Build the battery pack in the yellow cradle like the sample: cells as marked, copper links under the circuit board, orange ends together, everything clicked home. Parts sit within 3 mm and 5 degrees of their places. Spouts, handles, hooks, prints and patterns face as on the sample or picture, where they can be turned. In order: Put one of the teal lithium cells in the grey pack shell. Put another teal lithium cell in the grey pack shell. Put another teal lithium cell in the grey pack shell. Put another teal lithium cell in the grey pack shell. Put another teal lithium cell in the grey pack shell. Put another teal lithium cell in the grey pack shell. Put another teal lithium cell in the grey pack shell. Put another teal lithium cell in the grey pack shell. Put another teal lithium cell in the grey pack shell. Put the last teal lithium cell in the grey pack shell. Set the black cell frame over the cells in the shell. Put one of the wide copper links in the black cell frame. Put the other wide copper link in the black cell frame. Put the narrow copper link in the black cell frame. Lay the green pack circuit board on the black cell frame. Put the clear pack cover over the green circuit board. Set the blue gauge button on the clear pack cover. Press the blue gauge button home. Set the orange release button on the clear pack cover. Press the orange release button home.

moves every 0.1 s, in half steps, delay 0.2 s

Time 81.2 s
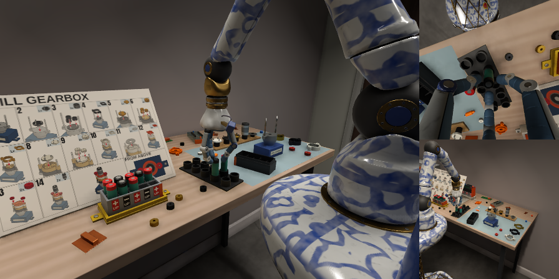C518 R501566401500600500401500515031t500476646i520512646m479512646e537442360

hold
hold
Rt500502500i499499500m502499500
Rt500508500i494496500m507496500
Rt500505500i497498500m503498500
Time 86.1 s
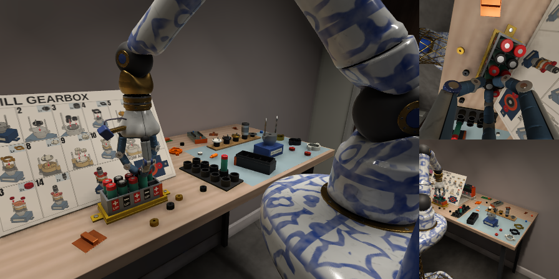C518 R455563371499600501447499585015t500485645i514508645m486507645e518451346

hold
hold
hold
R500498500t500506498i491496496m509496496
Rt500501500i499500500m501500500
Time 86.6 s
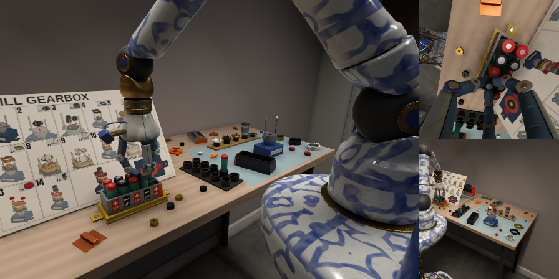C518 R455564371499600501447499585015t500485645i514508645m486507645e517451347

Rt500499500i501500500m499500500
R500498500t500499500i501501500m499501500
Rt500498499i501501499m499501499
Rt500497499i502501499m498501499
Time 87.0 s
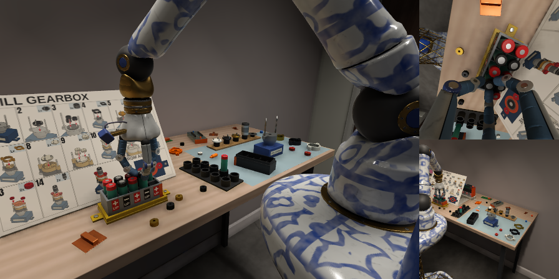C518 R455564371499600501447499585019t500483646i515509645m485508646e517451347

Rt500497500i502501500m498501500
R500492500t500497501i503502501m497502501
R500484500i502501501
R506468504t500498501
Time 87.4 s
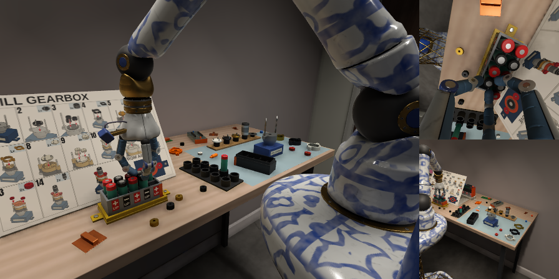C518 R455564371499600501447499585023t500480645i517510645m483509645e517451347

R512452508i501501501m498501501
R528446521t500498501i502501501
R550448538t500498500
R571456554m499501500
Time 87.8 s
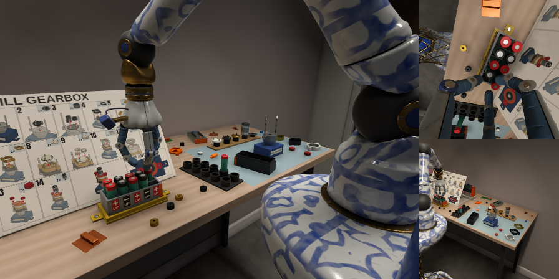C518 R457556372498600501447499585028t500478646i519511646m481511646e521448346

R588468564
R596478569501500497500
R600486572
R600494572499502496500
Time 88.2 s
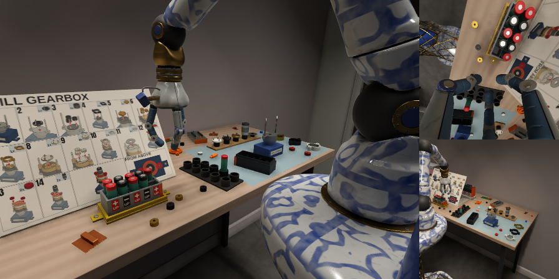C518 R473547384498600501447498585031t500476646i520512646m480512646e533441348

R599500571
R591510567
R582520560
R561530547
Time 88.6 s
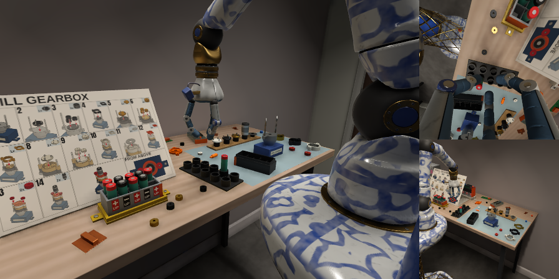C518 R495546399499600500448500585031t500476646i520512646m480512646e544438351

R540540531
R519538516
R507530506
R501516502
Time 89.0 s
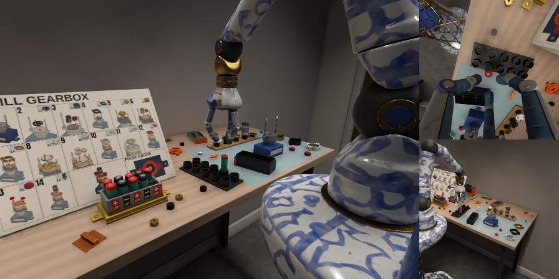C518 R507554408500600500448500585031t500476646i520512646m480512646e545438356

R500506500
hold
hold
R500506500
R501514502
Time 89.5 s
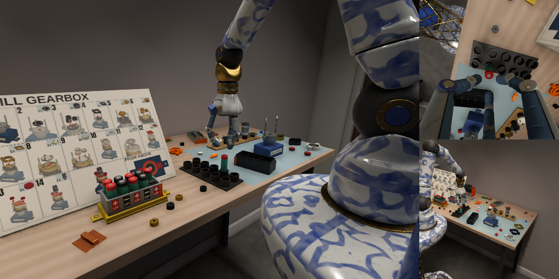C518 R508557409500600500448500585031t500476646i520512646m480512646e543439358

R501526504
R501536502
R498536501
R498530501
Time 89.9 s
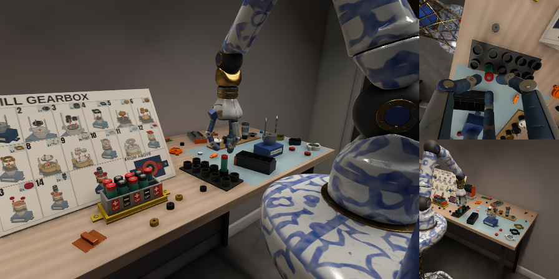C518 R508561409500600500448500585031t500476646i520512646m480512646e541441359

R500522500
R500512500500500500500
R500504500
hold
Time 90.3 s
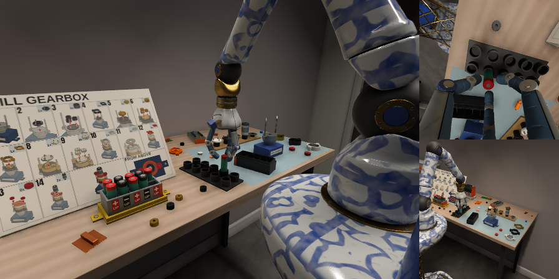C518 R508567409500600500448500585031t500476646i520512646m480512646e538443363

R502500499
hold
R500500500t500502500i498499500m502499500
Rt500508500i493496500m507496500
Rt500505500i497499500m503498500
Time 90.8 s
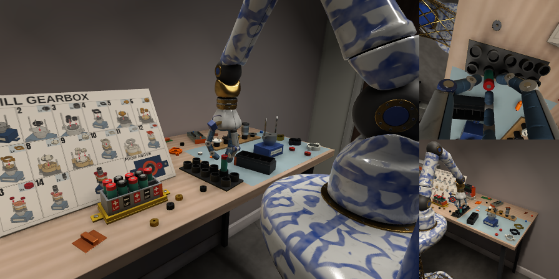C518 R508568409500600500448500585031t500476646i520512646m480512646e537443363

Rt500505498i494496497m507496497
Rt500501500i499499500m502499500
Rt500504501i497498501m503498501
Rt500504499i495498498m505497498
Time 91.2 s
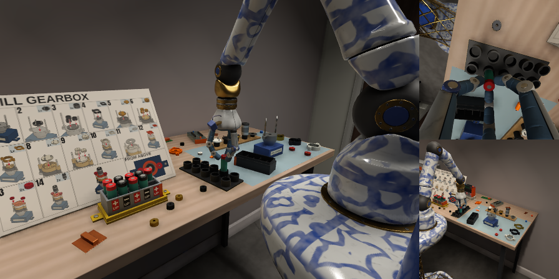C518 R508568409500600500448500585020t500482646i515509646m484509646e537443363

Rt500510495i487493493m512493493
Rt500514491i481489487m518489487
hold
Rt500513493i483490489m517491489
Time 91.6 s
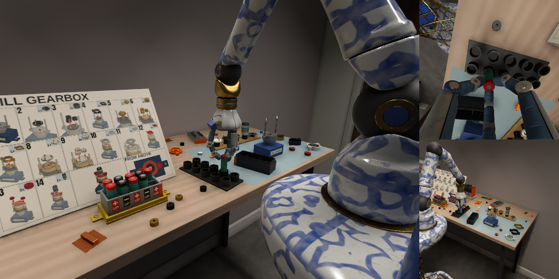C518 R508568409500600500448500585016t500484646i514508646m486508646e537443363

Rm516491490
hold
R500496500
R500488500
R500476500
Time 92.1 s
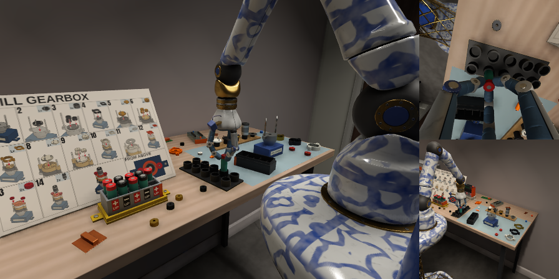C518 R508568409500600500448500585015t500484645i514508645m487507645e537443363

R502460499
R499446498
R485438489
R466436475
